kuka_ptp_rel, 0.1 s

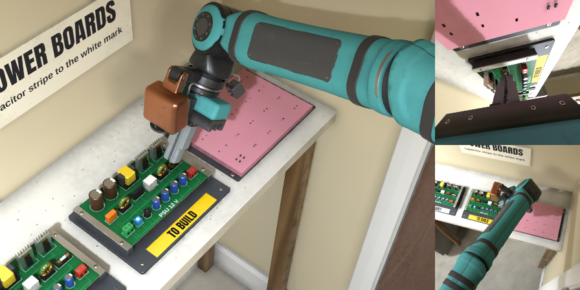R joints 5 14 98 34 79 -113, 759 58 40, -8 56 -82, -99 -14 0, 3. Camera 173 539 873, 48 -48 -73, -68 -73 3

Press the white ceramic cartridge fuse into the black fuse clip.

PTP_REL {A1 0.00, A2 0.01, A3 0.05, A4 0.01, A5 -0.05, A6 -0.03}
GRIP(0.0)
